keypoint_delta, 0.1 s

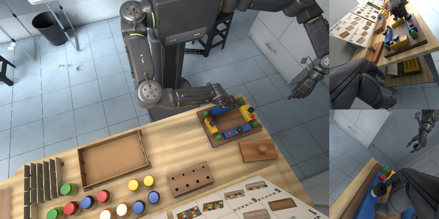R 301 805 415, 0 100 0, 97 0 24, 21, tips 12 18 104, 13 67 106, 5 37 61, -8 33 53, -18 33 47. L 642 771 459, 0 100 0, 65 0 76, 26, tips 13 -12 105, 13 -65 105, 5 -37 62, -8 -33 55, -18 -33 50. Base. Camera 845, -1 90 44, 100 1 0

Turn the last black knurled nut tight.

R516501489506500500497500497t500500500i499493500m500500500r500500500l501500501 L498499498500499501500500501t500501500m500500500r500500500l500500500 B500500500
